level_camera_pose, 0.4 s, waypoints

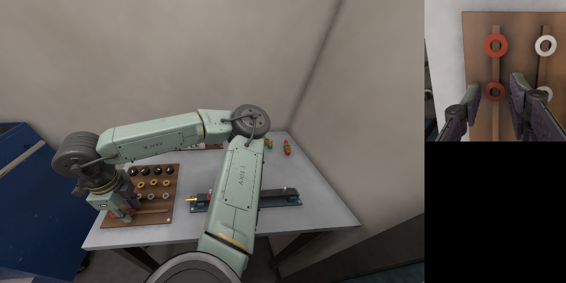R -255 442 198, 0 100 0, -7 0 100, 32. Base. Camera 467, 0 64 77, 100 0 0
R436611300500600500493500600032 B500500500

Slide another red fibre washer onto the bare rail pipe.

R436610300501600500493500600021 B499500500
